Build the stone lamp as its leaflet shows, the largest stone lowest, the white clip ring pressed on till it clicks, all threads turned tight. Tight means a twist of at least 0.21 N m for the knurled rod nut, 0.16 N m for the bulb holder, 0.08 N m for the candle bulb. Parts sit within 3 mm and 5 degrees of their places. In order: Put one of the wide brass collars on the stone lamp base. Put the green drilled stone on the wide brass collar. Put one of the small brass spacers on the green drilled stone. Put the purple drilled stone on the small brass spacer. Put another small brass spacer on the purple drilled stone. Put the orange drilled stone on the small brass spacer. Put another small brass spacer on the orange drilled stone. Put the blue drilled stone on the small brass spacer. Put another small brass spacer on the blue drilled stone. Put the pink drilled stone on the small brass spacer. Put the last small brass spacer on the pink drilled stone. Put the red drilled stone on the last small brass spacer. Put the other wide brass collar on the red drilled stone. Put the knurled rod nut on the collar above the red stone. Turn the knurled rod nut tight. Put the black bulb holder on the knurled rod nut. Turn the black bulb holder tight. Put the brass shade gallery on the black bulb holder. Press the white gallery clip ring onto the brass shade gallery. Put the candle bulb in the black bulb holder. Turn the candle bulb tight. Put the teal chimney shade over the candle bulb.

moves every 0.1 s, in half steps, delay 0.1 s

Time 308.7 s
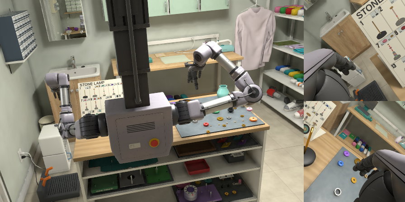C524 R547639613500600500484500599096t515488623i526605624m505606625r484606622l460602603e608637557 L342671660500600500516500401096t515512623i526395624m505394625r484394622l460398603e365687593

hold
Rm500498500
Rm500481499r501490501l500498501
Rm500456485r504458494l505476507
Rm500444462r505436467l511447495
Ri500499500m500457456r504447447l512439467
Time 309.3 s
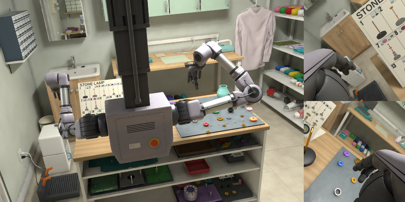C524 R547639613500600500484500599087t515488623i526605624m505574618r486579621l463589608e608637557 L342671660500600500516500401096t515512623i526395624m505394625r484394622l460398603e365687593

Rm500481468r501476456l508460453
Rm500495486r500496477l502488464
Ri500501500m500499493r500499493l499501484
Rm500500495r500500495l500501494
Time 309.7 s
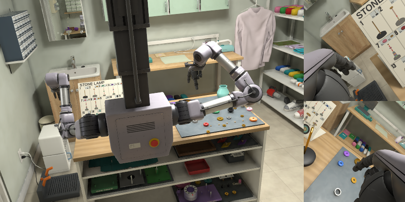C524 R547639613500600500484500599071t515488623i526604625m505544579r489540571l473537564e608637557 L342671660500600500516500401096t515512623i526395624m505394625r484394622l460398603e365687593

R500498500e500498500 L500498500
R500492500e500492500 L500492500
R500484500e500484500 L500484500e500484500
R500476500e501476502 L500476500e500476500
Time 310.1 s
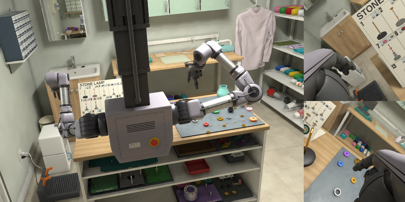C524 R547638613500600500484500599072t515488623i526605625m505544574r489540567l473538560e608637557 L342669660500600500516500401096t515512623i526395624m505394625r484394622l460398603e365686593

R500468500e501468502 L500468500e500468500
R500462500e500460500 L500462500e500462500
R498456501e498446486 L500456500e501456502
R498448501e496428469 L500448500e502450504
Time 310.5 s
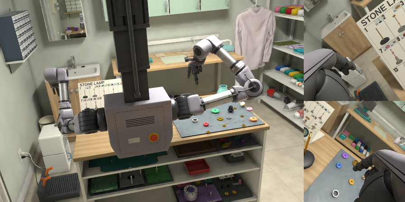C524 R547630613500600500484500599072t515488623i526605625m505544574r489540566l473537560e608630557 L342662660500600500516500401096t515512623i526395624m505394625r484394622l460398603e365680594

R500448500e496432473 L500448500e502450504
R500454500e498450492 L500454500e501454502
R500460500e500464504 L500460500e500460500
R500458500e500460500 L500460500e500460500
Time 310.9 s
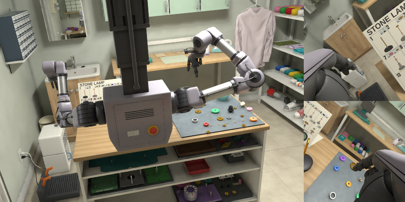C524 R547620613500600500484500599072t515488623i526605625m505544574r489540566l473537560e608616552 L342652660500600500516500401096t515512623i526395624m505394625r484394622l460398603e365669594

R500458500e499456498 L500458500e500458500
R500460500e500462504 L500460500e500460500
R500458500e501460502 L500460500e500458500
R500460500e500462504 L500460500e500460500
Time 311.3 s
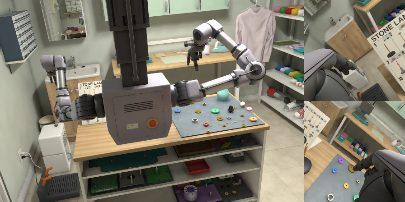C524 R547611613500600500484500599072t515488623i526605625m505544574r489540566l473537560e608608552 L342643660500600500516500401096t515512623i526395624m505394625r484394622l460398603e365660594

R500462500e500462504 L500462500e500460500
R500458500e498456496 L500458500e500460500
R500458500e500454496 L500458500e500458500
R500460500e501460502 L500460500e500460500
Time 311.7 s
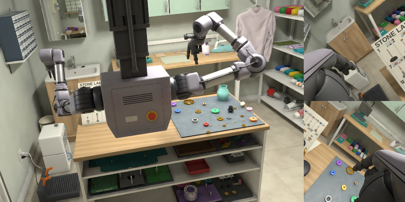C524 R547602612500600500484500599072t515488623i526605625m505544574r489540566l473537560e608599552 L342634660500600500516500401096t515512623i526395624m505394625r484394622l460398603e365652594

R500460500e501464506 L500460500e500460500
R500458500e499456498 L500458500e500458500
R500458500e499456498 L500458500e500458500
R500460500e500462504 L500460500e500460500
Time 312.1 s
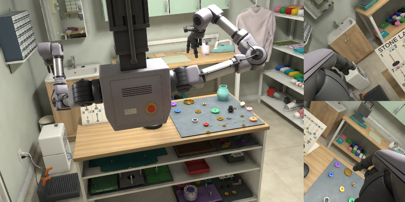C524 R547593613500600500484500599072t515488623i526605625m505544574r489540566l473537560e608590552 L342625660500600500516500401096t515512623i526395624m505394625r484394622l460398603e365643594

R501458502e501460502 L500458500e500458500
R500460500e501460502 L500462500e500460500
R500460500e500458500 L500460500e500460500
R500458500e499456498 L500458500e500458500
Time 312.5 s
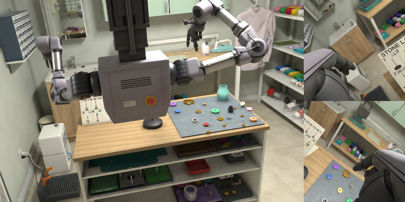C524 R547584613500600500484500599072t515488623i526605625m505544574r489540566l473537560e608581552 L342616660500600500516500401096t515512623i526395624m505394625r484394622l460398603e365634594

R500458500e499456498 L500458500e500458500
R500460500e501460502 L500460500e500460500
R500460500e500462504 L500460500e500460500
R500460500e501462502 L500460500e500460500
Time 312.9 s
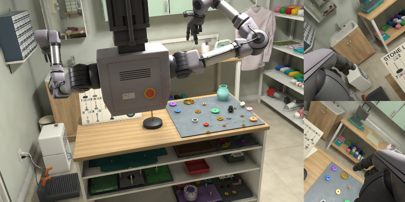C524 R547575613500600500484500599072t515488623i526605625m505544574r489540566l473537560e608572552 L342607660500600500516500401096t515512623i526395624m505394625r484394622l460398603e365625594

R500460500e500458500 L500458500e500458500
R500460500e499458498 L500458500e500458500
R500460500e501462502 L500462500e500460500
R500460500e500464504 L500462500e499460498
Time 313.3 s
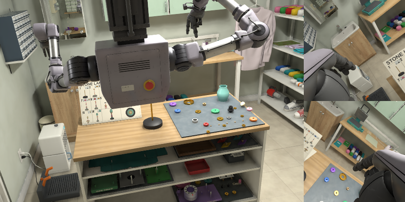C524 R547566613500600500484500599072t515488623i526605625m505544574r489540566l473537560e608561552 L342597660500600500516500401096t515512623i526395624m505394625r484394622l460398603e365614594

R500464500e502472514 L500464500e499462498
R500470500e504486531 L500468500e499466494
R498478501e504494531 L500478500e499476494
R500486500e501492513 L500486500e499484498
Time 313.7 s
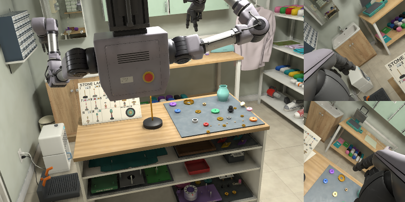C524 R547560613500600500484500599072t515488623i526605625m505544574r489540566l473537560e608558556 L342591660500600500516500401096t515512623i526395624m505394625r484394622l460398603e365608594

Re499492498 L500494500
R502498499 L500498500
R500498500
hold
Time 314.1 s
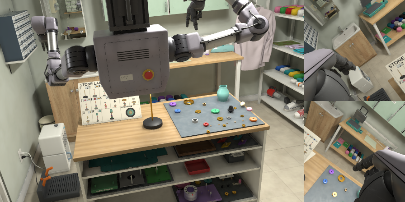C524 R547558613500600500484500599072t515488623i526605625m505544574r489540566l473537560e608557557 L342590660500600500516500401096t515512623i526395624m505394625r484394622l460398603e365607593

hold
hold
B499496507
B497488519
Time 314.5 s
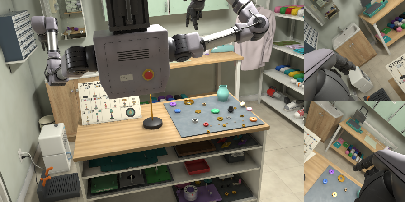C524 R547558613500600500484500599072t515488623i526605625m505544574r489540566l473537560e608556556 L342590660500600500516500401096t515512623i526395624m505394625r484394622l460398603e365607593

B495478535
B494469548
B493462559
B492457566
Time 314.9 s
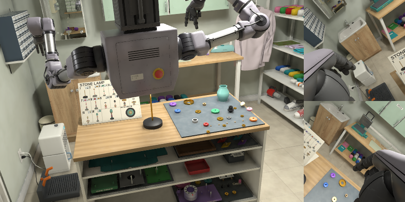C524 R547558621500600500473500596072t515488623i526605625m505544574r489540566l473537560e614556569 L338590644500600500527500404096t515512623i526395624m505394625r484394622l460398603e368606583

B492454572
B492452575
B492454572
B492457567
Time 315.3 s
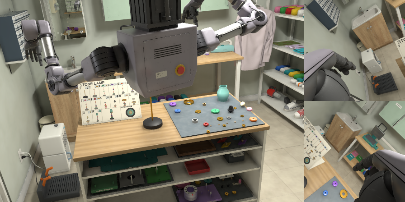C524 R547558636500600500453500588072t515488623i526605625m505544574r489540566l473537560e622556598 L337590615500600500547500412096t515512623i526395624m505394625r484394622l460398603e378607561

B493463557
B495471545
B496480532
B498490518
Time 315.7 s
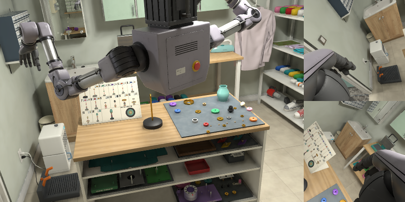C524 R544558647500600500440500580072t515488623i526605625m505544574r489540566l473537560e625556624 L341590592500600500560500420096t515512623i526395624m505394625r484394622l460398603e391607545

hold
hold
hold
hold
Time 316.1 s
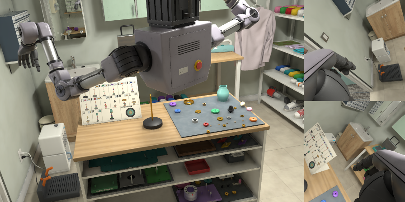C524 R543558648500600500438500579072t515488623i526605625m505544574r489540566l473537560e624556628 L341590590500600500562500421096t515512623i526395624m505394625r484394622l460398603e393606542

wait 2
R495502498496500502500
R486508493491500504500
R476512491485500509500
R467516487475502514500
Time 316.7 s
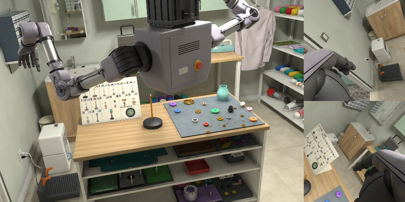C524 R541559647498600495438502579072t515488623i526605625m505544574r489540566l473537560e624556628 L341590590500600500562500421096t515512623i526395624m505394625r484394622l460398603e393606543

R459518479468504517500
R453520476460506519500
R446520470451506523500
R443518467442510523500
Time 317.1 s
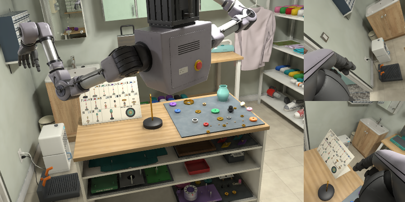C524 R532563641485594470440515578072t515488623i526605625m505544574r489540566l473537560e622558632 L341590590500600500562500421096t515512623i526395624m505394625r484394622l460398603e393606543

R438514463431516523500
R439508464422520521500
R439502469414524518500
R438498476403530515500
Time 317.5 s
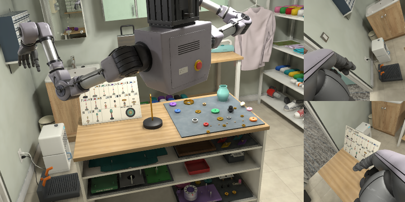C524 R518565632465563430444546569072t515488623i526605625m505544574r489540566l473537560e618565638 L341590590500600500562500421096t515512623i526395624m505394625r484394622l460398603e393606543

R442492490394534510500
R443492507380538503500
R448496526372540496500
R454506548369542489500
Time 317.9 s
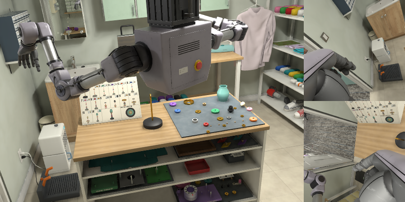C524 R505561630443495418455585526072t515488623i526605625m505544574r489540566l473537560e615575641 L341590590500600500562500421096t515512623i526395624m505394625r484394622l460398603e393606543

R460522570364542482500
R467544586357540478500
R476574600349540474500
R490604602350536471500e515556457
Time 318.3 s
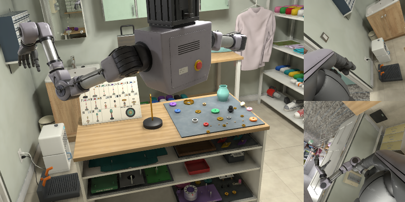C524 R496566648420445477463576447072t515488623i526605625m505544574r489540566l473537560e615591638 L341590590500600500562500421096t515512623i526395624m505394625r484394622l460398603e393606543

R503634605344536469500
R517654620342546470500
R528648635359556473500
R540634633379562477500
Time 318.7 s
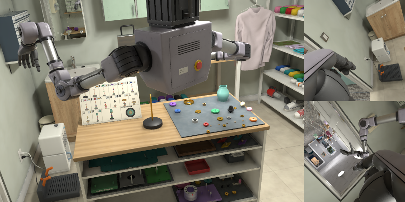C524 R499600679419491559443488419072t515488623i526605625m505544574r489540566l473537560e619603627 L341590590500600500562500421096t515512623i526395624m505394625r484394622l460398603e393606542

R552632621389562479500
R563638596396560480500
R572642574399560483500
R577640546405558485500
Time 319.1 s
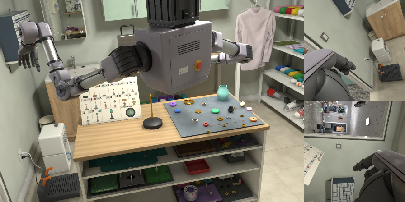C524 R512628700448548571416455470072t515488623i526605625m505544574r489540566l473537560e620604625 L341590590500600500562500421096t515512623i526395624m505394625r484394622l460398603e393606543

R576630522413556488500
R580628505415556489500
R577626486416556495500
R571622473419554502500
